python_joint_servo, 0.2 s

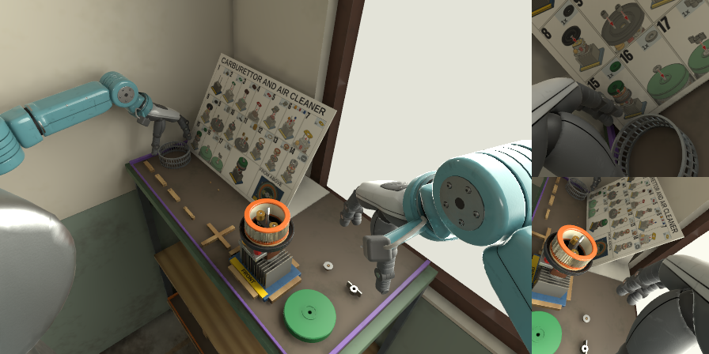R joints 141 64 -93 109 111 -76 9, 478 -239 265, 0 0 -100, 75 66 0, 93, tips 15 -8 124, 24 101 126, 6 100 125. L joints 103 46 -85 59 85 -57 4, 711 372 66, 0 0 -100, -99 16 0, 96, tips 15 10 124, 24 -104 125, 7 -103 125. Torso joints 198. Base. Camera 160 -263 620, 67 38 -64, 52 -85 4
right.servo_j([2.462, 1.110, -1.631, 1.908, 1.940, -1.325, 0.160])
right.gripper.move(0.093)
right.move_thumb(0.015, -0.008, 0.124)
right.move_index(0.024, 0.101, 0.126)
right.move_middle(0.006, 0.100, 0.125)
left.servo_j([1.790, 0.799, -1.481, 1.022, 1.476, -0.992, 0.078])
left.gripper.move(0.096)
left.move_thumb(0.015, 0.010, 0.124)
left.move_index(0.024, -0.104, 0.125)
left.move_middle(0.007, -0.103, 0.125)
torso.move(0.198)
base.move(0.000, 0.000, 0.000)

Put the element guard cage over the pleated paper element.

left.servo_j([1.758, 0.801, -1.485, 1.051, 1.453, -0.960, 0.112])
left.move_index(0.023, -0.104, 0.125)
left.move_middle(0.006, -0.103, 0.125)
